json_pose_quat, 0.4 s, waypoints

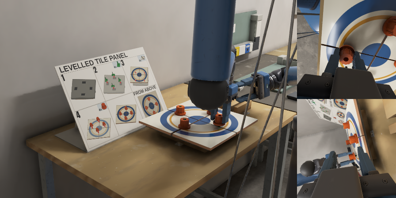R 402 -103 121, -1 98 -18, 0 -18 -98, 52. L 276 60 91, 0 0 -100, 87 49 0, 34. Base. Camera -712 697 579, 88 -34 -34, -36 -93 0
{"right": {"position": [0.402, -0.103, 0.121], "rotation": [0.639, -0.769, -0.001, 0.003], "gripper": 0.052}, "left": {"position": [0.276, 0.060, 0.091], "rotation": [0.001, -0.503, -0.864, 0.000], "gripper": 0.034}, "base": [0.000, 0.000, 0.000]}

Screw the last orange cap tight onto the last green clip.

{"right": {"rotation": [0.639, -0.769, -0.002, 0.003]}, "left": {"position": [0.275, 0.060, 0.091], "rotation": [0.001, -0.458, -0.889, 0.000], "gripper": 0.000}}
